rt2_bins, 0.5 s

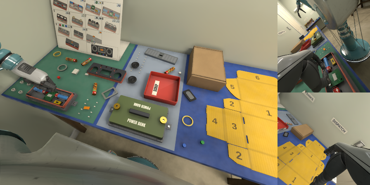R 314 -453 313, 0 0 -100, 100 0 0, 96, tips 15 -12 123, 21 106 124, 4 106 125. L 307 479 50, -2 -1 -100, -14 99 0, 3, tips 18 -33 107, 19 -58 108, 6 -45 63. Base. Head 18 57. Camera 158 22 470, 52 17 -84, 31 -95 0

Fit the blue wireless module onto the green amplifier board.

0 128 128 128 128 128 128 0 128 128 128 128 128 128 128 128 128 119 137 114 128 128 117 255 128 128 128 128 128 128 128 128 128 128 128 128 128 128
